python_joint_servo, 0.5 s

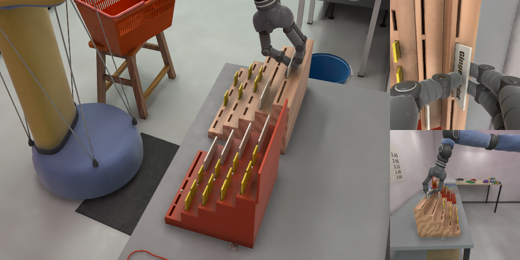R joints 105 50 -109 83 -68 -5 133, 952 -464 211, 37 -6 -93, 91 -16 38, 1, tips 0 -1 170, 15 21 180, -15 22 179. Torso joints 731. Base. Camera 938 -1644 1054, -16 71 -69, 98 18 -4
arm.servo_j([1.828, 0.868, -1.895, 1.453, -1.185, -0.080, 2.328])
arm.gripper.move(0.001)
arm.move_thumb(0.000, -0.001, 0.170)
arm.move_index(0.015, 0.021, 0.180)
arm.move_middle(-0.015, 0.022, 0.179)
torso.move(0.731)
base.move(0.000, 0.000, 0.000)

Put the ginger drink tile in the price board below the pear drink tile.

arm.gripper.move(0.000)
arm.move_thumb(0.000, 0.004, 0.170)
arm.move_index(0.015, 0.011, 0.178)
arm.move_middle(-0.015, 0.008, 0.177)
